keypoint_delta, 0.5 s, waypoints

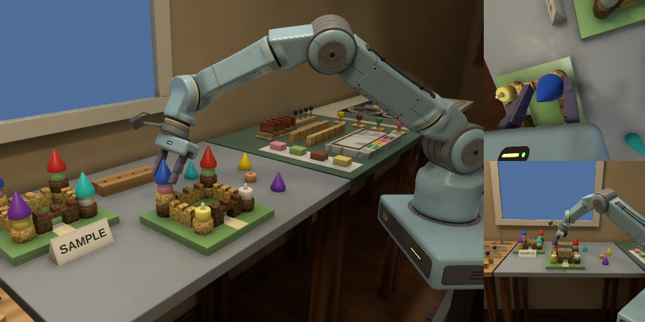R -185 321 848, -35 86 -36, -73 -1 69, 51. Camera 439, 0 33 95, 100 -1 0

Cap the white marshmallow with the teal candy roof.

R500459520503501497497501505
